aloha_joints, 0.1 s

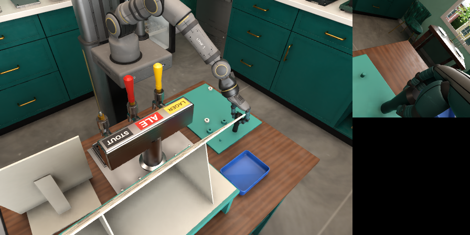R joints -9 50 10 83 -40 13 39, 616 160 85, 0 0 -100, 98 18 0, 20, tips 13 21 104, 20 54 105, 5 53 105. Torso joints 553. Base. Camera 968 -458 747, -54 46 -71, 63 77 2
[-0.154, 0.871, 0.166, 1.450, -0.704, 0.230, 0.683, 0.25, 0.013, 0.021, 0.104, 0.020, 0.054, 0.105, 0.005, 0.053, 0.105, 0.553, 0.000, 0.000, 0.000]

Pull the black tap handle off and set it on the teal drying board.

[-0.152, 0.879, 0.165, 1.450, -0.704, 0.222, 0.683, 0.06, 0.013, 0.036, 0.100, 0.019, 0.047, 0.103, 0.005, 0.045, 0.102, 0.553, 0.000, 0.000, 0.000]
